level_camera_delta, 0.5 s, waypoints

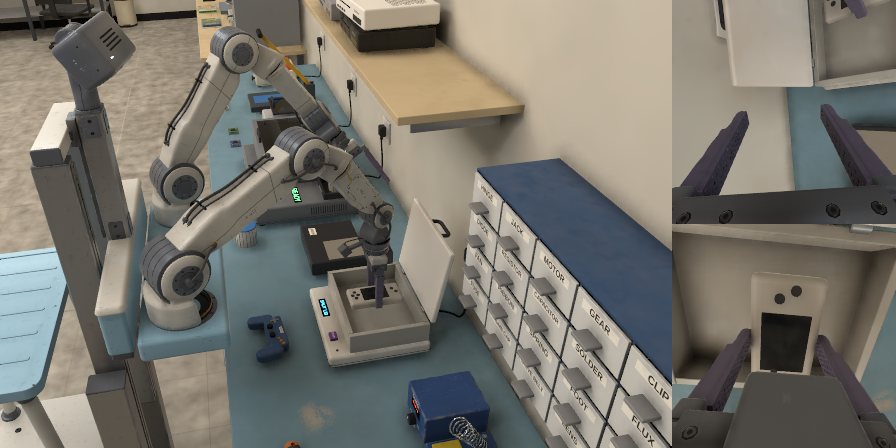R 79 983 1236, 0 100 0, 20 0 -98, 70. L 81 792 1447, 60 77 -22, -80 58 -17, 80. Camera 1104, -1 53 85, 100 2 0

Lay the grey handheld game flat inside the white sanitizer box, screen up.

R504557524501499500496 L500500500500500500500
